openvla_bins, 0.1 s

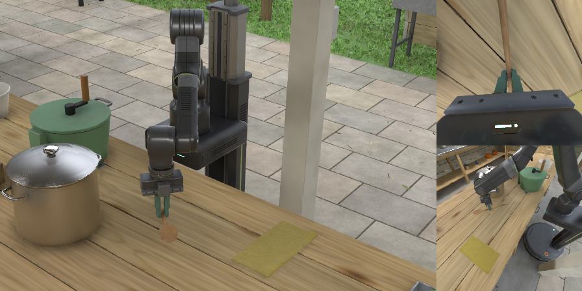R -155 185 1810, -2 89 46, 97 -10 23, 10. Camera 1883, 2 -89 -46

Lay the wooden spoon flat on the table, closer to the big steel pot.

120 131 121 126 141 135 1
